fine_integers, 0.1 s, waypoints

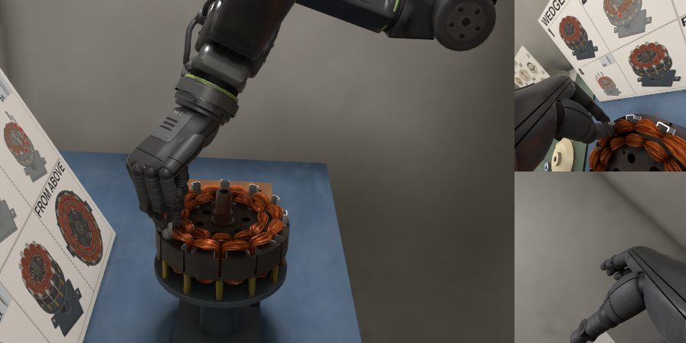R 587 -84 390, 58 81 12, 81 -59 5, 81, tips 13 -10 103, 18 89 104, 3 90 105, -11 90 102, -24 88 86. L 480 255 174, -11 9 -99, -74 -67 2, 0, tips 12 -31 105, 14 -43 106, 5 -37 55, -8 -34 50, -18 -34 45. Base. Camera 363 899 572, 3 -89 -46, -100 -7 6
58673,-8372,38951,-15258,-8361,-17661,8060,1253,-1035,10329,1775,8899,10427,330,8962,10528,-1055,8990,10218,-2363,8785,8575,47980,25476,17356,-28241,12619,2195,0,1239,-3060,10530,1400,-4326,10555,534,-3672,5542,-841,-3435,5009,-1829,-3409,4491,0,0,0

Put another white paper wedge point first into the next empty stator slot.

58671,-8391,38954,-15244,-8358,-17671,8060,1252,-1034,10330,1776,8898,10428,330,8961,10529,-1056,8989,10218,-2363,8784,8576,48015,25467,17463,-28275,12640,2258,0,1312,-2724,10513,1406,-4568,10652,538,-3671,5608,-844,-3445,5003,-1810,-3411,4479,76,72,-1
